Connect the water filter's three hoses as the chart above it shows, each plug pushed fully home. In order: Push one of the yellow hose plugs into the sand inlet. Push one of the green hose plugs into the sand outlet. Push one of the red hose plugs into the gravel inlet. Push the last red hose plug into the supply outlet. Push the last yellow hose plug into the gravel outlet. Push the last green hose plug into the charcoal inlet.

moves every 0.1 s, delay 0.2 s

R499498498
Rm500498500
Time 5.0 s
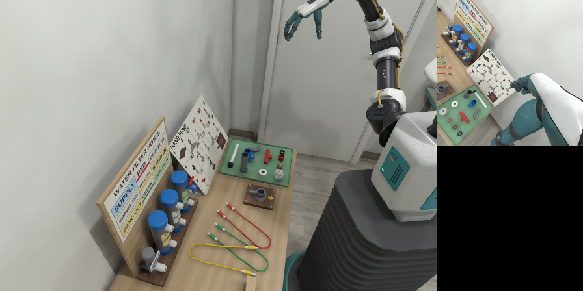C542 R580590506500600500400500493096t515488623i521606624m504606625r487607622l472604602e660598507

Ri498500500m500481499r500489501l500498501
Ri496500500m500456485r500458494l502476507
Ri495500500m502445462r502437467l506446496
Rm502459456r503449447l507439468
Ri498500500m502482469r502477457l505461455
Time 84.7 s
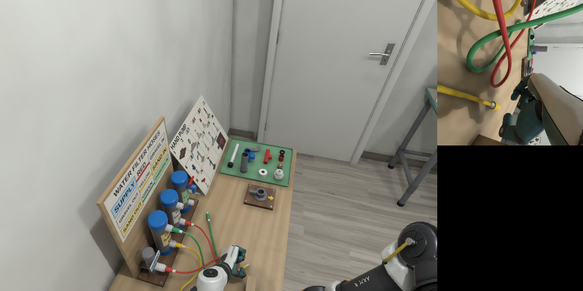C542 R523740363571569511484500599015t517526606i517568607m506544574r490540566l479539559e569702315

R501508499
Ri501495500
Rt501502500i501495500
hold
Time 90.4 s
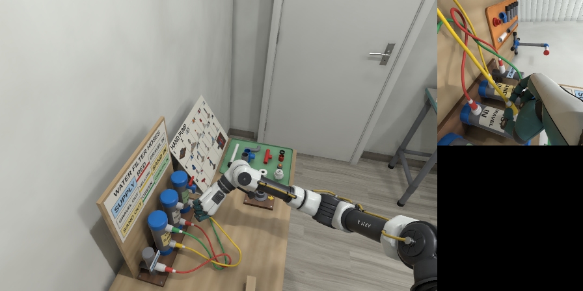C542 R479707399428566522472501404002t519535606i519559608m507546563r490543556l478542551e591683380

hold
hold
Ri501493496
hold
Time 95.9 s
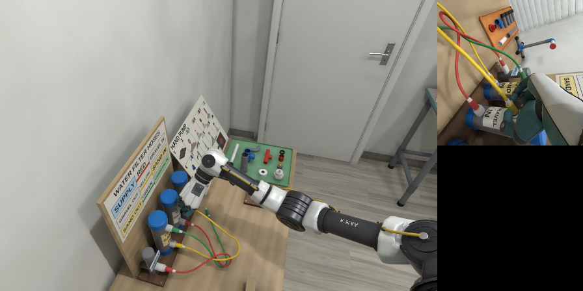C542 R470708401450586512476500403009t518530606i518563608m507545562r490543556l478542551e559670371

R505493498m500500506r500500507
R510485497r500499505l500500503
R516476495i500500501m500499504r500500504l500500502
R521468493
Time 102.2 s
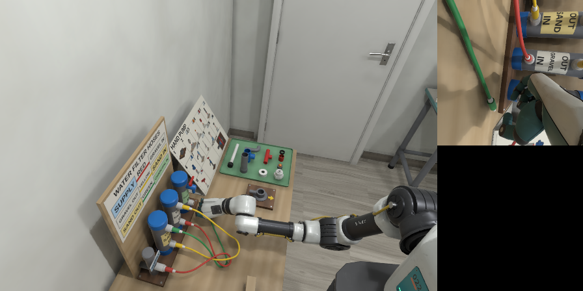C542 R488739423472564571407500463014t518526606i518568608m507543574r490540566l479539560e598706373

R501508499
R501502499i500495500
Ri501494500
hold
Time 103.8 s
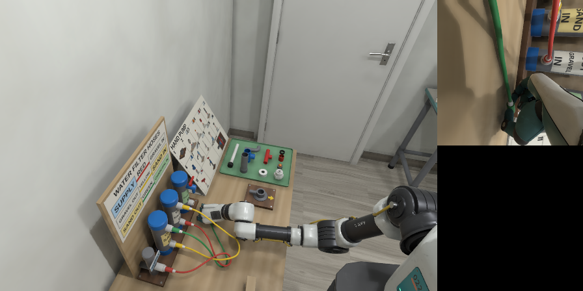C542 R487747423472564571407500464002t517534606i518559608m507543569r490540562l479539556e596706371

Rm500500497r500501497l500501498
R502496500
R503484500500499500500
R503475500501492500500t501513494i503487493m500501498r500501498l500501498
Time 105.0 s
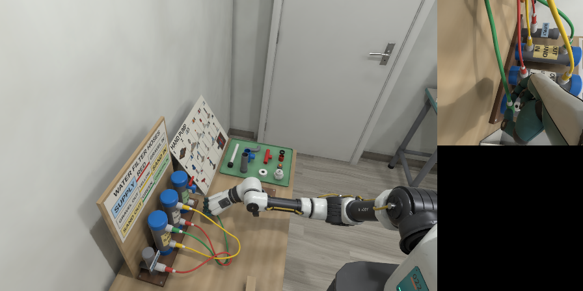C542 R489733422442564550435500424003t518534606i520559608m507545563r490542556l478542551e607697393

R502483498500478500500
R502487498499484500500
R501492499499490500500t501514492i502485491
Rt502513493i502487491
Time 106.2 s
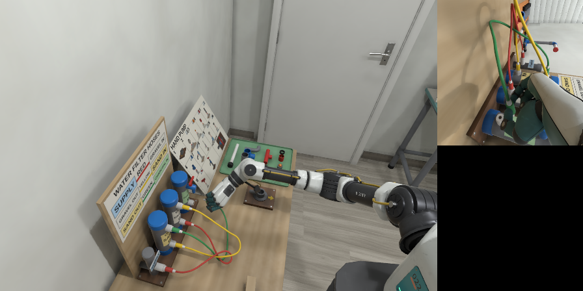C542 R489725421426564521473500404003t519533606i518558608m507545563r490543555l478542551e604684406

R484518504498496491500
R481518504498495490500t500509496i502491495
R483512502t499510495i502489494
R488504501500499497500t500512494i503488493
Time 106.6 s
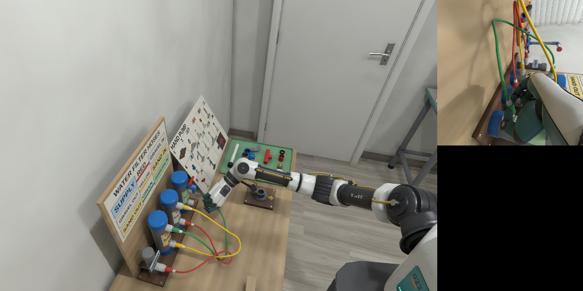C542 R486730422430570517476500403003t519533606i518558608m507545563r490543555l478542551e593686402

R493499501t500511495
R494497501t500507497i501492496
R494497501
R495497501i497492495
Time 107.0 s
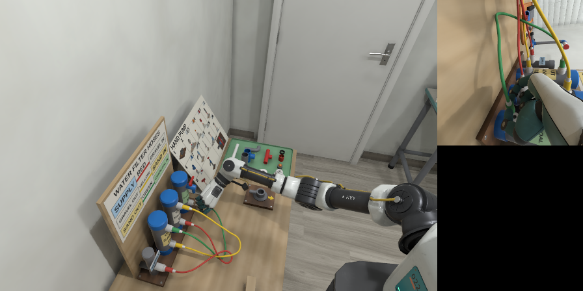C542 R480734423434574514479500402002t518534606i523558609m507545563r490543555l478542551e580683398

R496497500
Rt500509496i501489494
Rt500511495i502488493
Rt500509495i502490494
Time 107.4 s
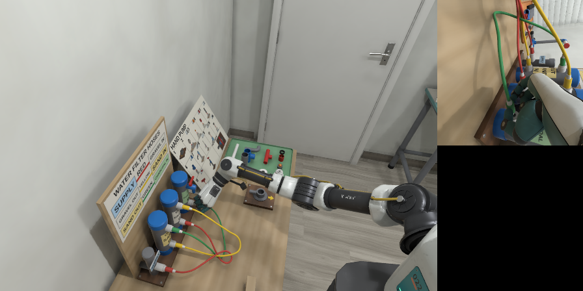C542 R479734423434574514479500402003t519534606i518559608m507545563r490543555l478542551e577682397

Rt500511495i502488493
R499497500t501516492i504484490
R497497500t501518490i504482488
R495497501t501519489i504481487
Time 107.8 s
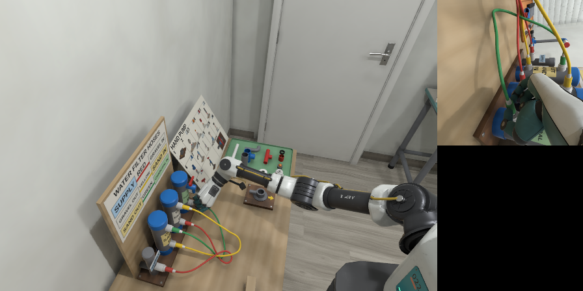C542 R478734423434574514479500402003t519534606i518559608m507545563r490543555l478542551e576682396

R495497501
R494497501i504481488
R493497502
R491496502
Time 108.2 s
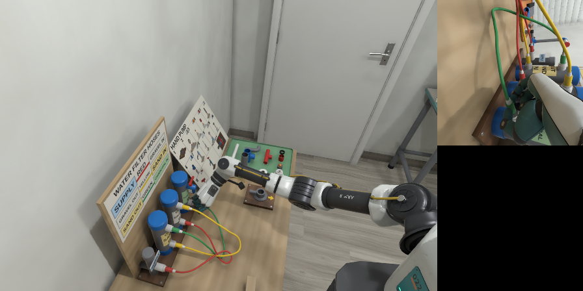C542 R477734424434574514479500402002t520534606i519558608m507545563r490543555l478542551e574680396

R490496502
R490495502t499517491
hold
hold
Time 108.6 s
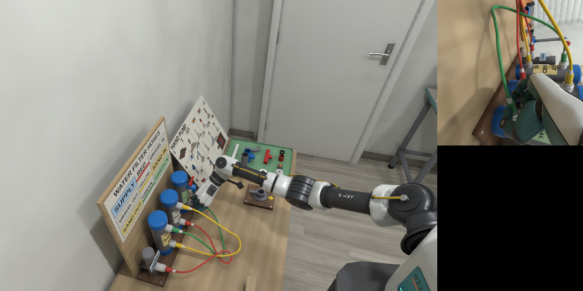C542 R475735424435574514479500402001t521535604i518558608m507545563r490543555l478542551e570678395

hold
R498496499
R501496499t498516493i504481488
R503497498
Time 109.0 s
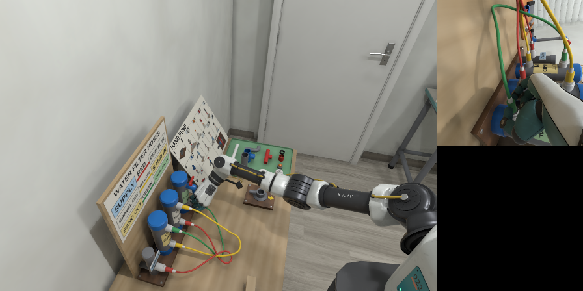C542 R475735424435574514479500402001t521536604i518558608m507545563r490543555l478542551e569677395

R504498498
R504498498
hold
hold
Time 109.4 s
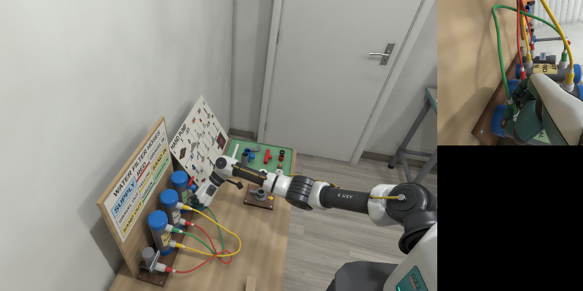C542 R475735424434574514479500402001t519535605i518558608m507545563r490543555l478542551e572679395

R501498498t500517491i505481486
R499498499t499513493i503485490
Rt500504498i501494497
Rt500499500i500501500
Rt500497500i499503500
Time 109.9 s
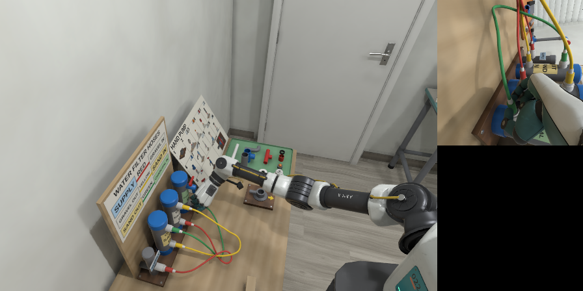C542 R475735424434574514479500402001t519535605i518558608m507545563r490543555l478542551e571679395

Rt500495501i500505500
R500498498t498492500i499509499m500499505r500498504l500498503
R501497498t498492501m500498507r500499503l500499503
Rt498497501i499504500m500499508r500498507l501498506
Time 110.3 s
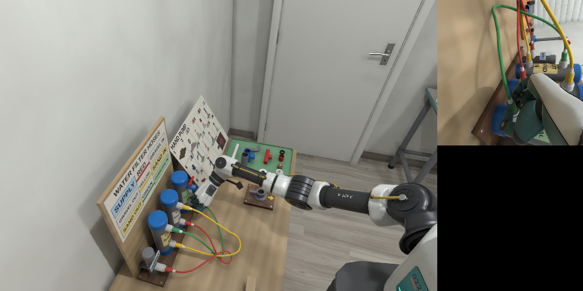C542 R475735424434574514479500402006t519532605i518561608m507545563r490543555l478542551e571678395

R503496499m499500506r500499504l501499503
R510492497t500501500i500499500m499500505l501498504
R519486495t500495500i500505499r500500502l501499503
R529479492r500500502
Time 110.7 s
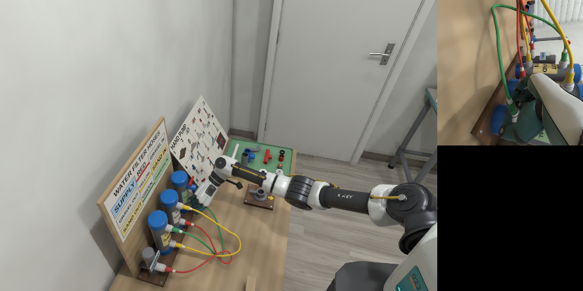C542 R475734424434574514479500402015t517526607i517569608m507544571r490540562l478540556e571679395

R534472490r500500502
R536462488t498489506i498511507r500500502l500500501
R536452488r500500502
R533450489
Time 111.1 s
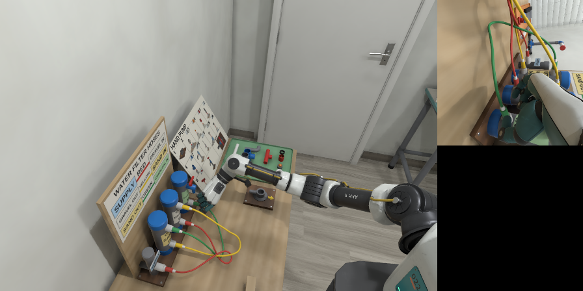C542 R485727422434574515479501402022t517521607i517573607m506543574r490540564l479539559e589684402

R530454490t499497502
R523464492
R516474494t500499501
R508486496
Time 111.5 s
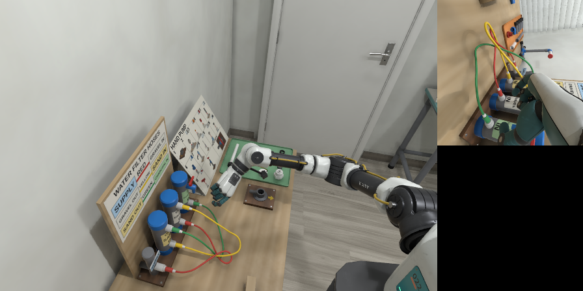C542 R498709418434574515479501402036t515511613i515583614m506543574r490540566l479539559e610671417

hold
R500497499
hold
hold
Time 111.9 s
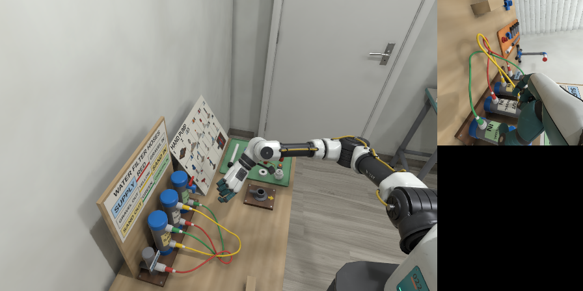C542 R503703416434574514479500402037t515511614i515583614m506543574r490540566l479539559e616658423

hold
hold
R500499499
hold
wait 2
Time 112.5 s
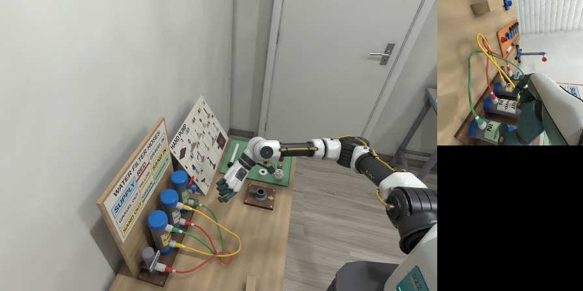C542 R503702417434574514479500402037t515511614i515583614m506543574r490540566l479539559e616658423

hold
hold
hold
hold
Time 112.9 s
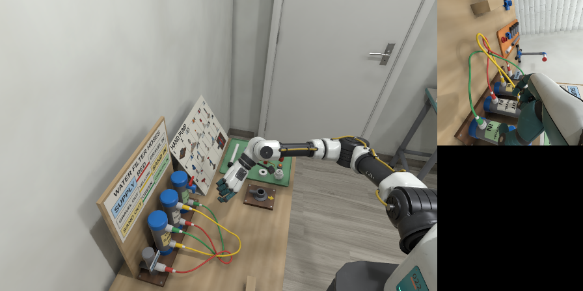C542 R503702417434574514479500402037t515511614i515583614m506543574r490540566l479539559e616658423

hold
hold
hold
hold
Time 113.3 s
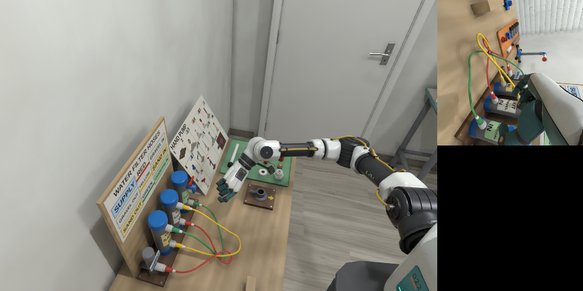C542 R503702417434574514479500402037t515511614i515583614m506543574r490540566l479539559e616658423

done
